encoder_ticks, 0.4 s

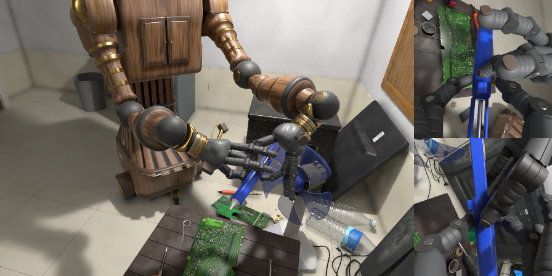R joints 25 -8 87 41 -69 -29, 705 -17 253, 55 70 -45, 56 10 83, 18, tips 0 -18 144, 23 78 145, 0 18 146, -23 77 145. L joints 54 -5 44 48 -95 55, 710 2 261, -4 -77 -63, -69 -43 58, 28, tips 0 26 145, 23 -100 132, 0 -20 147, -23 -100 132. Torso joints 369. Camera 1121 -414 685, -73 45 -51, 51 86 3
2332,1959,3032,2511,1258,1720,18,0,-18,144,23,78,145,0,18,146,-23,77,145,2666,1992,2550,2598,965,2674,28,0,26,145,23,-100,132,0,-20,147,-23,-100,132,369

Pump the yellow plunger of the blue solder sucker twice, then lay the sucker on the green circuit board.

2331,1959,3033,2511,1258,1721,3,0,10,129,23,78,145,0,-25,119,-23,77,145,2666,1992,2549,2597,966,2673,6,0,-7,130,23,-94,137,0,22,121,-23,-94,137,369
